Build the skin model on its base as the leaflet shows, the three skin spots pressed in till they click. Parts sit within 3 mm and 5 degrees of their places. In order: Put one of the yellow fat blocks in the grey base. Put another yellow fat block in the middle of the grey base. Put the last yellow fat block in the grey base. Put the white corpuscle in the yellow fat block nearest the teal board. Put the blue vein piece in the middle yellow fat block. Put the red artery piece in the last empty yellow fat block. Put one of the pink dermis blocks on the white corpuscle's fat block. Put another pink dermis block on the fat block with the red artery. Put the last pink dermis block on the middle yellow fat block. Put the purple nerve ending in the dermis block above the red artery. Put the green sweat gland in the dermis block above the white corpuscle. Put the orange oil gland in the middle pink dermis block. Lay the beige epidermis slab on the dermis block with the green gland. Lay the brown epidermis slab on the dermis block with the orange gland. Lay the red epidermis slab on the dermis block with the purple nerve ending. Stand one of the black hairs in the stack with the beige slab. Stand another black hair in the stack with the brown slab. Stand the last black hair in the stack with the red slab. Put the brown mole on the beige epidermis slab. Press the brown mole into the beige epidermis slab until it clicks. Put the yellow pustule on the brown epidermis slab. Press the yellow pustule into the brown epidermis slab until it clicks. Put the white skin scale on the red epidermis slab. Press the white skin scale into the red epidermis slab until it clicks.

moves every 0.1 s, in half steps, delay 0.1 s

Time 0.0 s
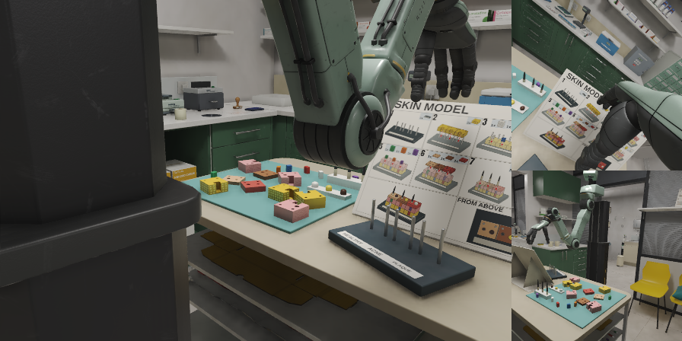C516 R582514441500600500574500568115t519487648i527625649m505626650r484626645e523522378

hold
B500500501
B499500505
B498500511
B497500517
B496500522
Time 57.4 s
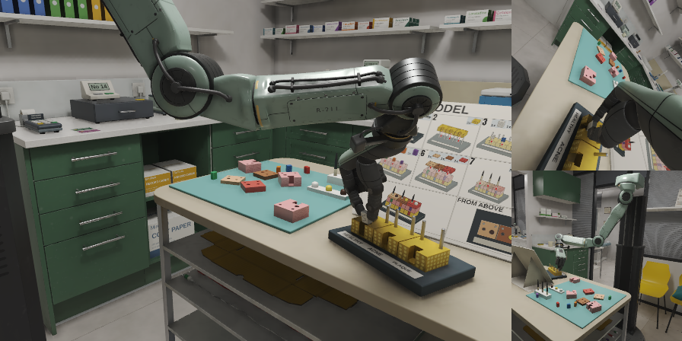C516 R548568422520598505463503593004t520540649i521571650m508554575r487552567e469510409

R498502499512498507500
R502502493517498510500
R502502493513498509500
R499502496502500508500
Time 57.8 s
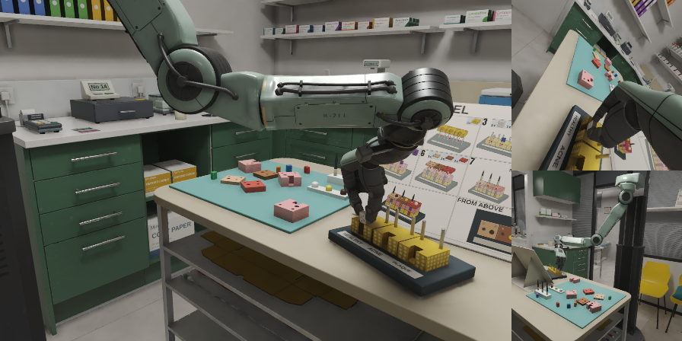C516 R548569422515598515463492592004t520540649i521571650m508554575r487552567e472508407

R500500500494500510500
R505502503490500515500
R510504506489500520500
R512506505489500520500
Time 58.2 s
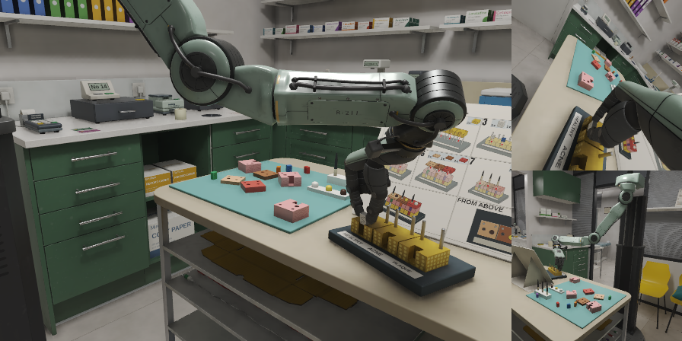C516 R549569422503600509463493593004t519540649i521571650m508554575r487552567e480503406

R509504502
R502502499499500502500
R498502501
hold
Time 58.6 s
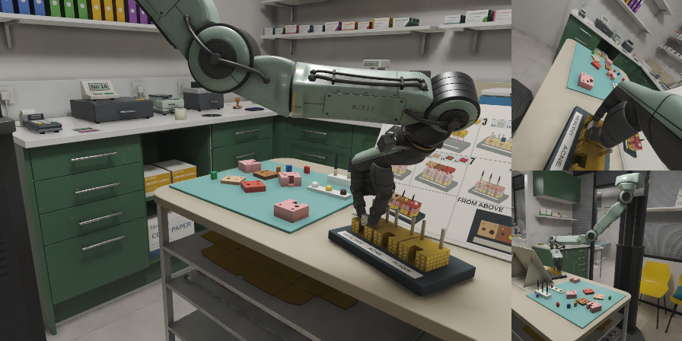C516 R550570422498600506464493593004t519540649i521571650m508554575r487552567e484500407

hold
Rt502509497i501490497
Rt500503499i500497499
Rt500499500i500501500
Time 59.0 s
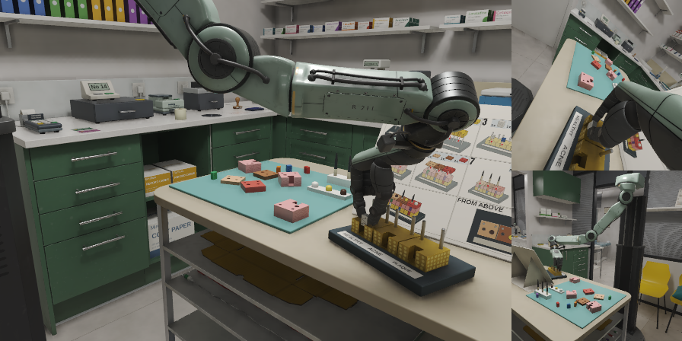C516 R550570422498600506464494593004t520540649i521572651m508554575r487552567e484500407

hold
Rt500499500
Rt500498500i500500499
Rt500496500i500502499
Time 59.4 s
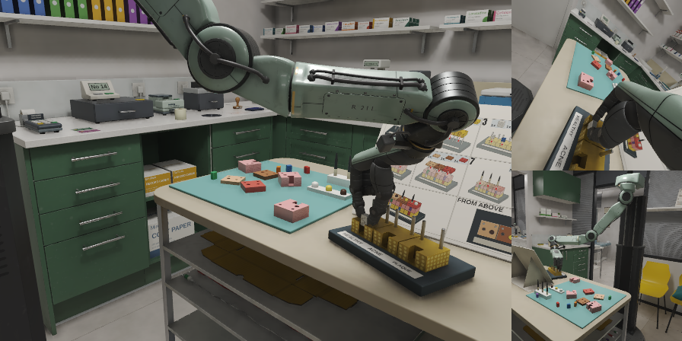C516 R550570422498600506464494593006t520539648i521574651m508554575r487552567e484500407

Rt500491500i499507499m500498503r500499504
R500502500t500489500i499508499m500499505r500499506
Rt500489500i499505500m500499510r500499506
R500498500t500492501r500499507
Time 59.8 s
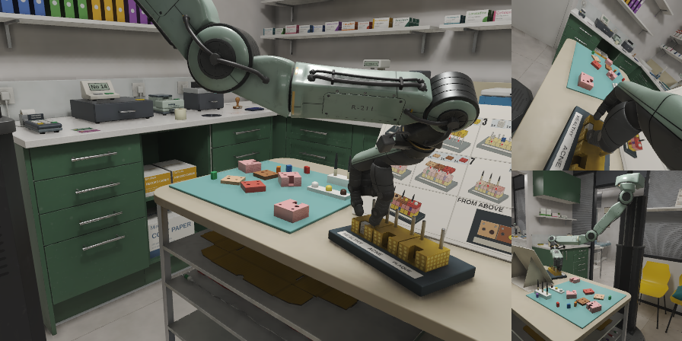C516 R550570422498600506464494593016t520531648i520581649m508552581r487550572e484500407

R501482502t500494501i500499501m500500504r500499506
R499462511t500501500m500500503r500498505
R491454544500502500500t500505500m500500503r500499503
R483458577500504500500
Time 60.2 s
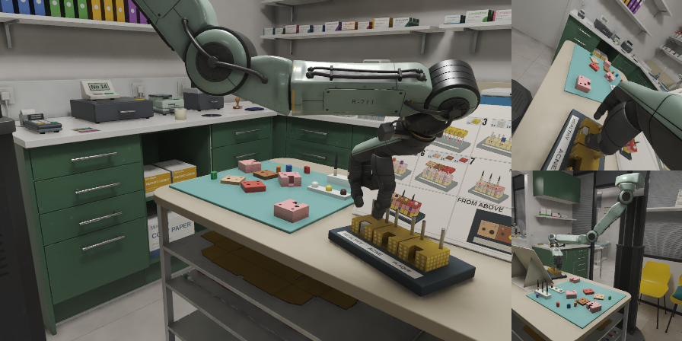C516 R549563426499600506464494593019t520528649i520581650m508552586r487548579e481502409

R478470597500504500500t500504500m500500503
R476482606501504502500
R477490608501506502500
R479494607
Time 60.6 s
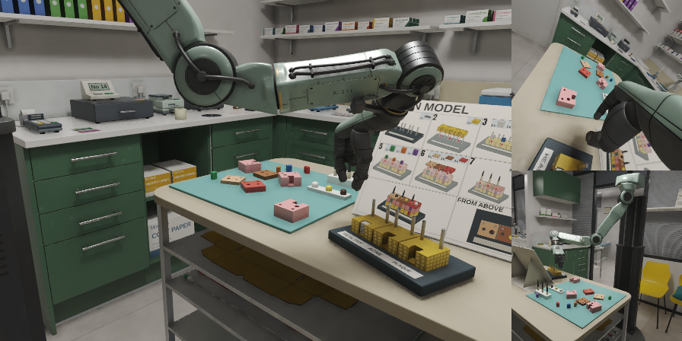C516 R544558448498600505468494595015t520532649i520581650m508552589r487548579e474507418

R478498605502504499500
R479500607502506499500
R477504608500506500500
R477504608500506500500
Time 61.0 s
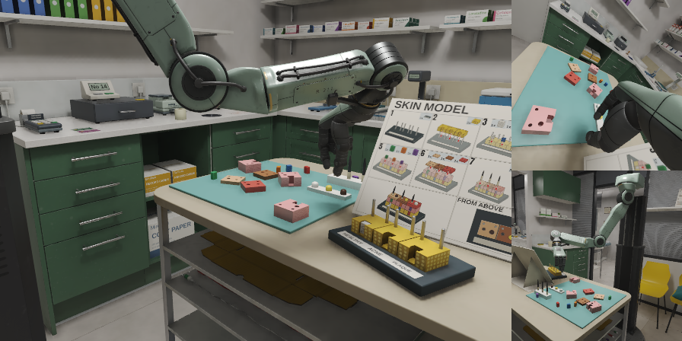C516 R540558469498600505471495596015t520532649i520581650m508552589r487548580e471509425

R478506605502506499500
R478508605
R478510605502504499500
R479510607502506499500
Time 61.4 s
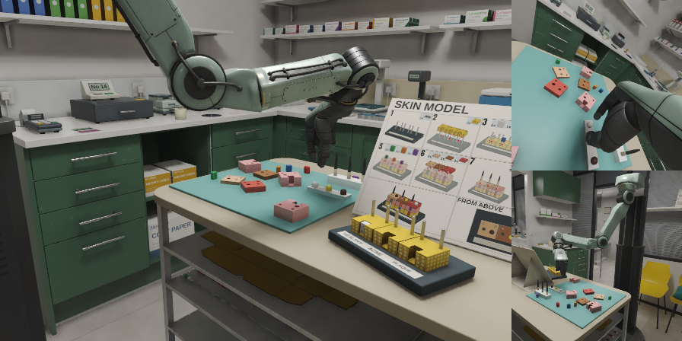C516 R534560495498600504475495597015t520532649i520581650m508552589r487548580e467509436

R479512607502506499500
R478514605502506499500
R478516605501506498500
R478518605501506498500
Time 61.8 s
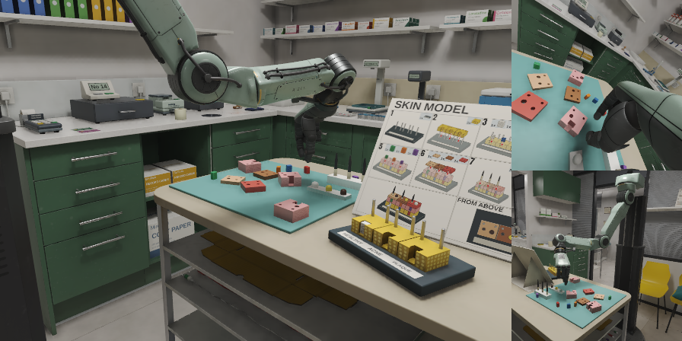C516 R529563519498600504479496598015t520532649i520581650m508552589r487548580e467507445

R478520605502506499500
R480524603502506499500
R483528591
R486530578501504498500
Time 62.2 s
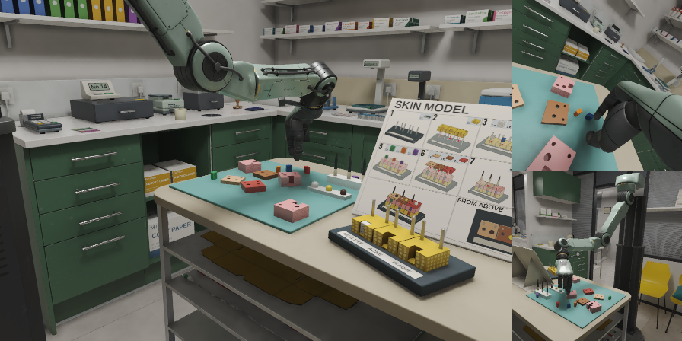C516 R525568539498600504482496598015t520532649i520581650m508552589r487548580e469503454

R489530553
R495528526
R498516509
hold
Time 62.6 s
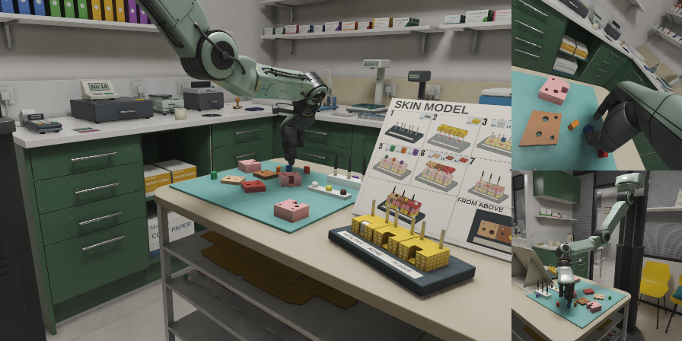C516 R523574549499600504483496599015t520532649i520581650m508552589r487549580e471498463

hold
R501512498502502499500t500501500i500497500
R502524499t500504500i501494500
R500524500i501493500
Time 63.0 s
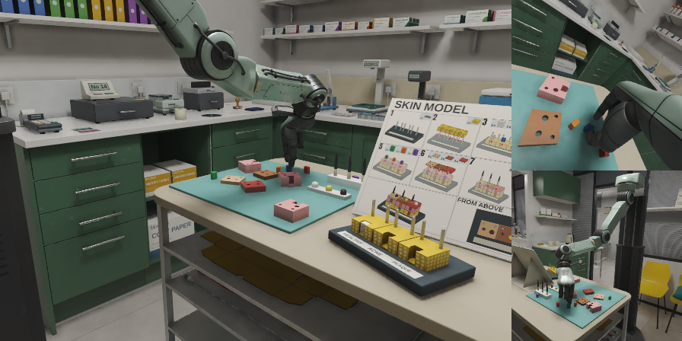C516 R523577549499600505484495599013t520533649i521578651m508552589r487549580e471497463

R500514500t500504500i501493500
R500506500t499504500i500494500
R500502500i500494500
Rt500504500i501494500
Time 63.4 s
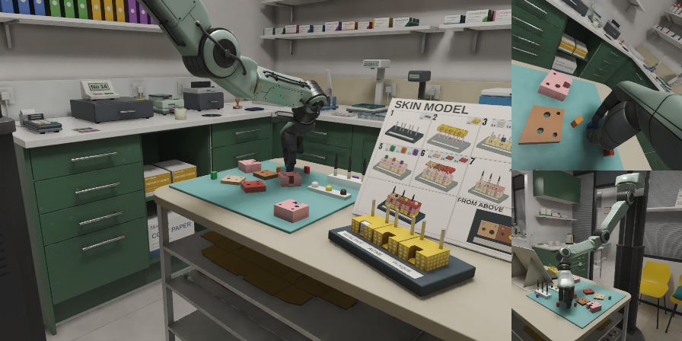C516 R523579549499600505484495599004t519538649i521570651m508552589r487549580e472496463

Rt500504500i501493500
Rt501505500
Rt501503499i501494498
Rt501508497i502490495m500500497r500500497
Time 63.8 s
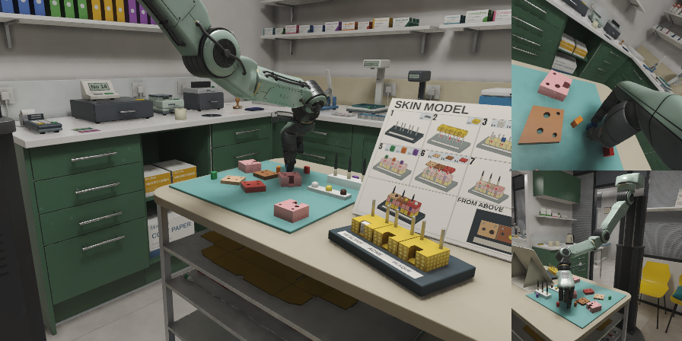C516 R523579549499600505484495599001t519540649i522567652m508552589r487549580e472496463

R499498498t501512496i502486494m500499496r500500496
R502482493500502500500t501513496i502488495
R504468484502506499500i502487496m500500496r500500497
R507466463502510499500m500500496r500500497
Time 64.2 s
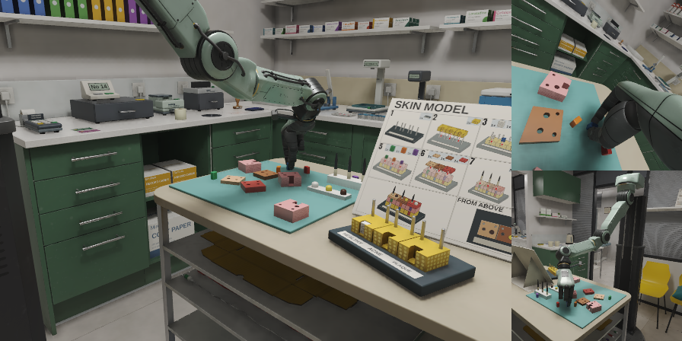C516 R524575547500600506486494599000t519540648i522566650m508551585r487549575e469500460

R512468443502514499500m500500496r500500497
R514470430502518499500m500500496r500500497
R517470417502524499500m500500496r500501497
R520472406502526499500
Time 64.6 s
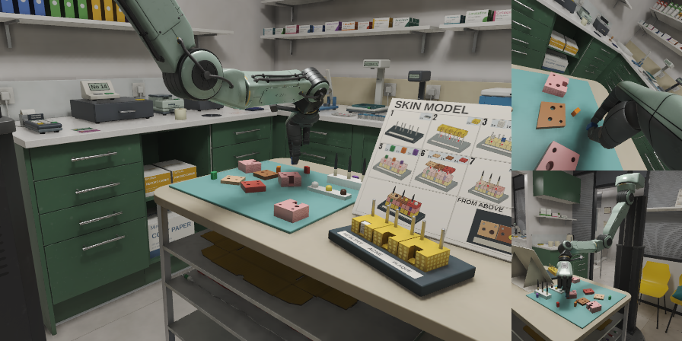C516 R527568532502600508501492600000t519540648i522566651m508552580r487549572e461510448

R521474401504526499500t502513496m500501497r500501497
R521476401504528499500
R521478401501528498500
R523480401499528498500m500502498r500502498
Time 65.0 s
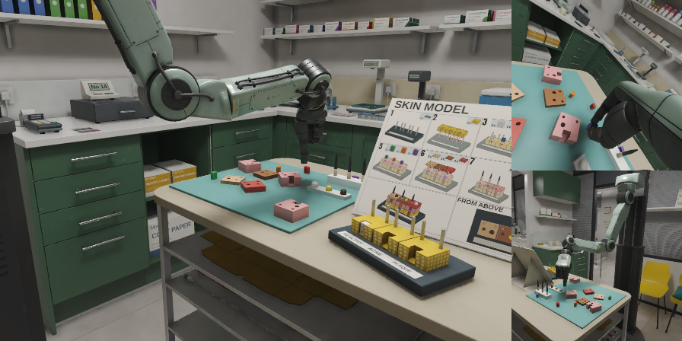C516 R532562510505599510521489597000t519541648i522566651m508553577r487550569e451516435

R523482401501528498500
R521484399501528498500
R521484399501528498500
R523486399499528498500
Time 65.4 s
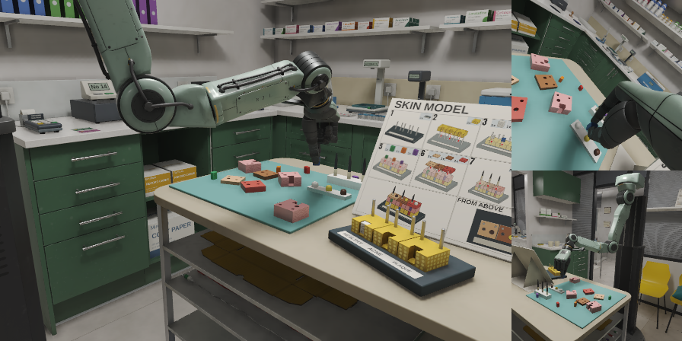C516 R537558488509599511541486590000t519541648i522566651m508554575r487552567e443520426

R523488399499528496500
R523488399501528496500
R523490399501528496500
R521492399499528496500t503512497
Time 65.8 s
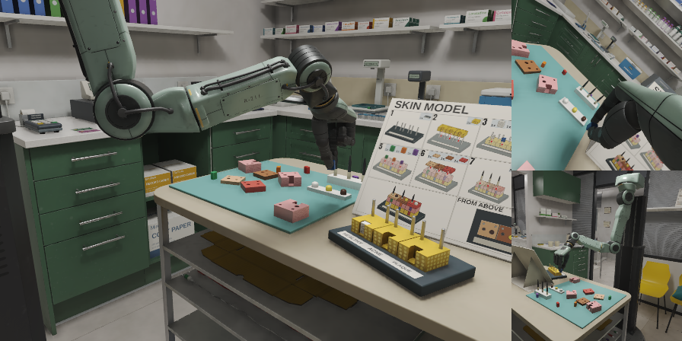C516 R542555466514598510559483579000t519541648i522566651m508554575r487552567e437521421

R523492399499528496500
R523494399499528496500
R523498399499530496500
R523502399499530496500
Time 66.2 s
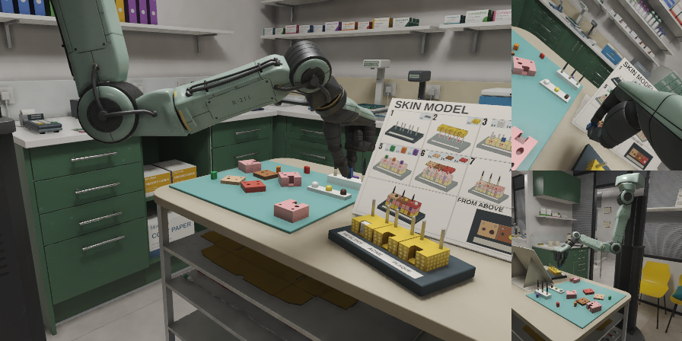C516 R547554443519598507574481564001t520540648i522566651m508554575r487552567e433522418

R523506399499528496500
R523510401499528496500
R523518401499528496500
R521526408497526497500
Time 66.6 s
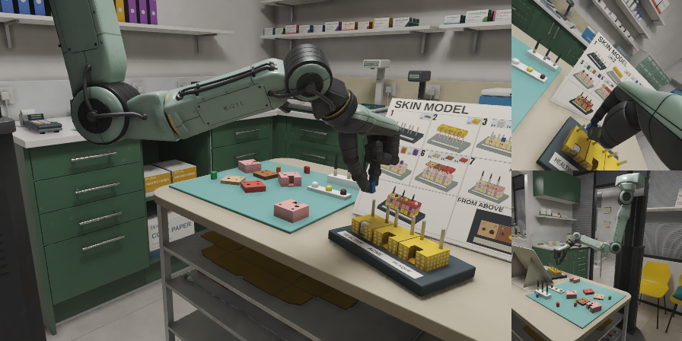C516 R552555424522597504584479549001t520540648i522566651m508554575r487552567e433522417

R517540425497522497500
R513546447497518497500
R506542469
R503530489498504499500
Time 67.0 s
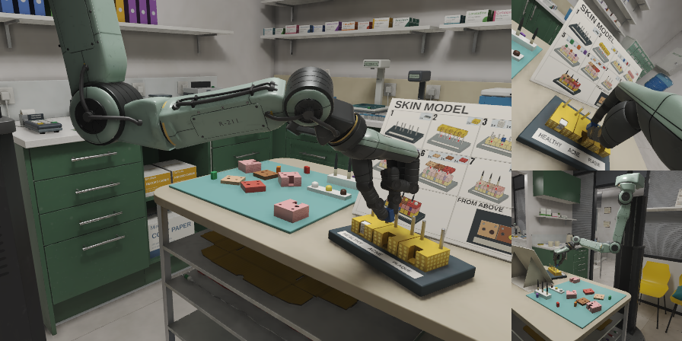C516 R555564408524597499590478536001t520540648i522566651m508554575r487552567e433522415

R501516498
hold
hold
hold
R500506500501498498500
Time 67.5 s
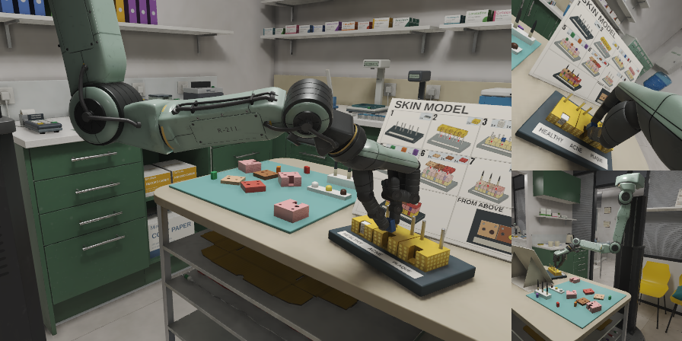C516 R555566408525597499591477536001t520540648i522566651m508554575r487552567e433522415

R500512500503498497500
R499510502504498499500
R499504502507498502500
R499502498514498505500
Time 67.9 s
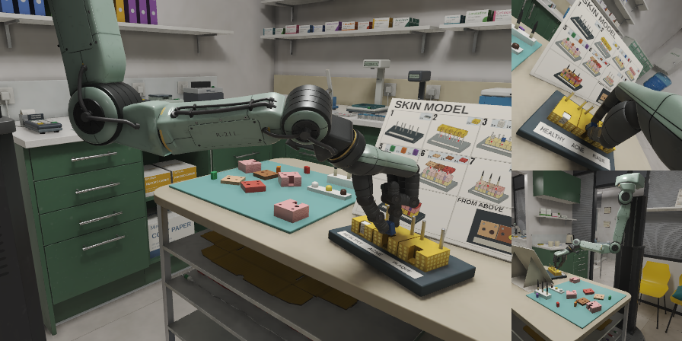C516 R555568409525597501590476537001t520540648i522566651m508554575r487552567e433522415

R502502493517498508500
R500500494511500510500
R499500496502500508500
R502502499495500512500
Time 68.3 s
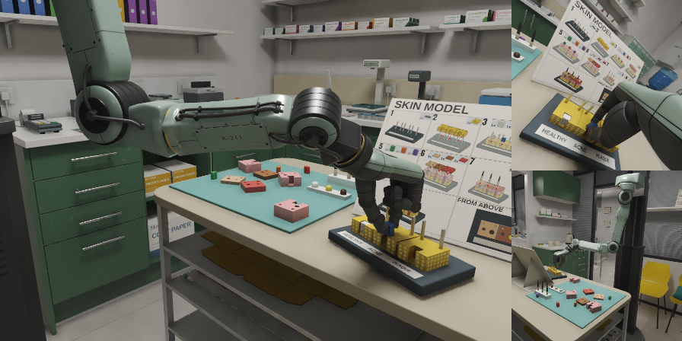C516 R555569408520597510591478535001t520541648i522566651m508554575r487552567e436521413

R505502503492500517500
R509504504491500519500
R511506503491500519500
R507504502493500512500
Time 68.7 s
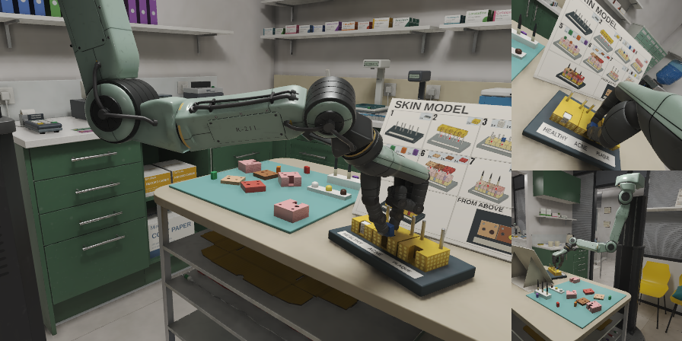C516 R556570408508600504593491536001t520541648i522566651m508554575r487552567e444520412

R504502501
hold
hold
Rt502509497i501490496
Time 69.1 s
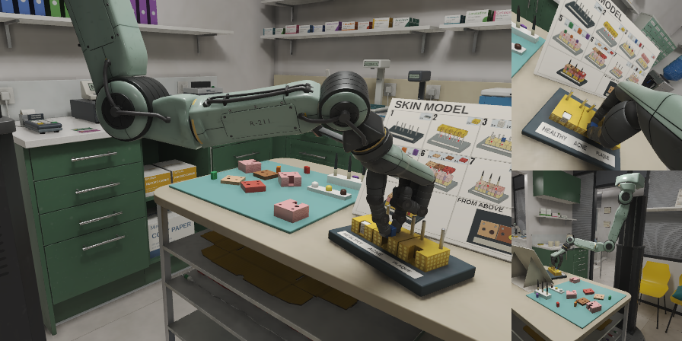C516 R557570408504600502593495536001t520540648i522566651m508554575r487552567e445520412

Rt500503499i500497499
Rt500499500i500501500
hold
Ri500501500
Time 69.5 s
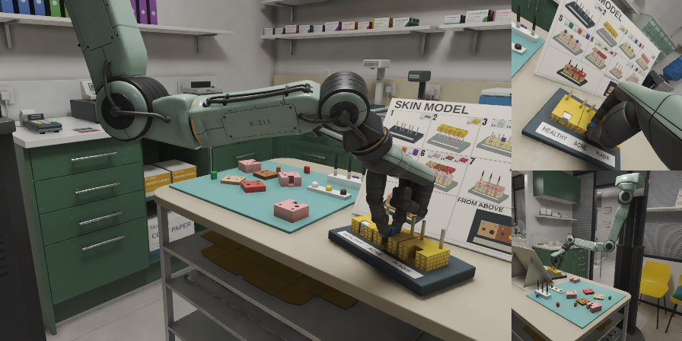C516 R557570408504600502593495536003t520539649i522567651m508554575r487552567e445520412

Rt500499500i500501500
Rt500497500i500503500
Rt500493500i499509499m500498503r500499503
Rt500490500i498516499m500500505r500498506
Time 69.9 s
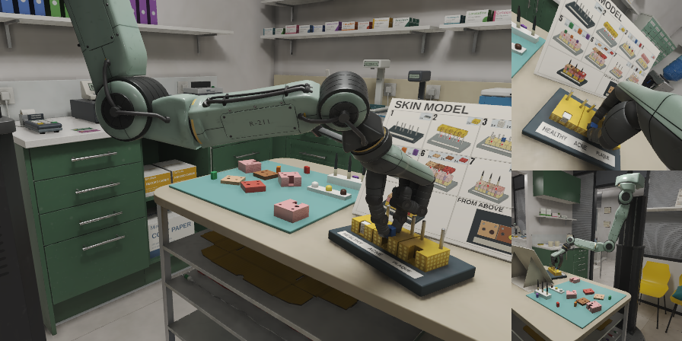C516 R557570408504600502593495536006t520537649i522569651m508554575r487552567e445520412

Rt500493500i498514499m500499510r500499506
Rt500498500i499506500m500499508r500499507
Ri499499500m500501505r500499506
Rt500503500m500500503r500498505
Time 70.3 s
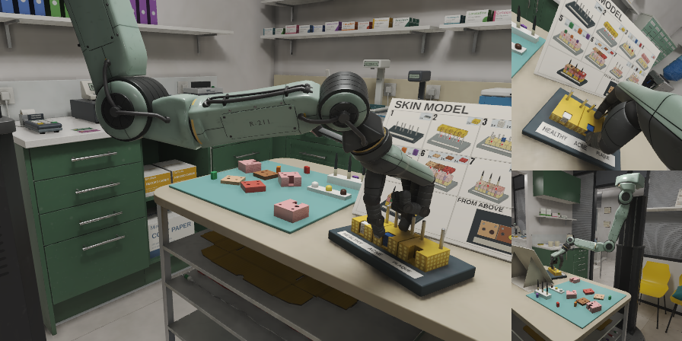C516 R557570408504600502593495536019t519529649i520583650m508552585r487550575e445520412

Ri500498500m500500503r500499503
R500496500m499500502
R498480501m499500502r500500501
R499460504m500500502
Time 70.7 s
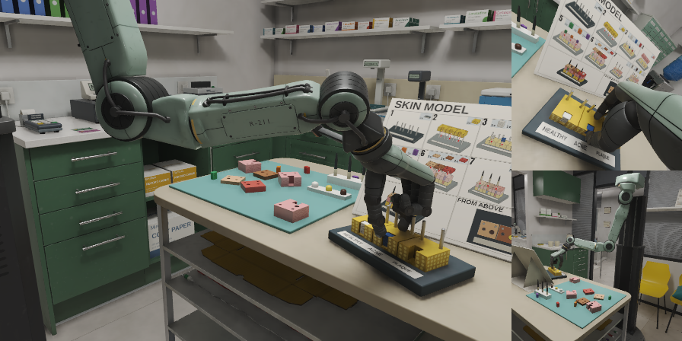C516 R557569408504600502593495536016t520532649i520581650m508553588r487548579e445520412

R497438519
R494428539m500500501
R490440565501498502500
R488456588
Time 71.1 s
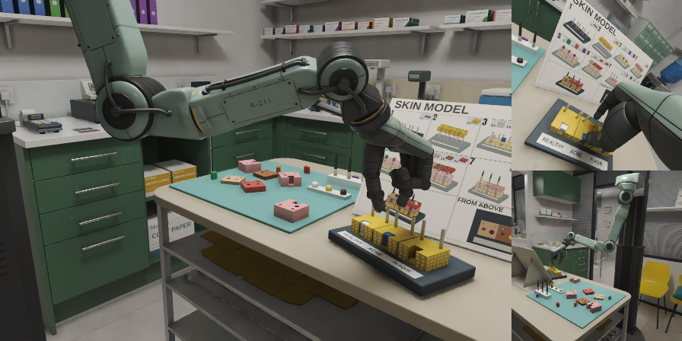C516 R556556414505600502593495536015t519532649i520580650m508553589r487548579e444520414

R487472599
R485482601500498500500
R485488601
R485494601
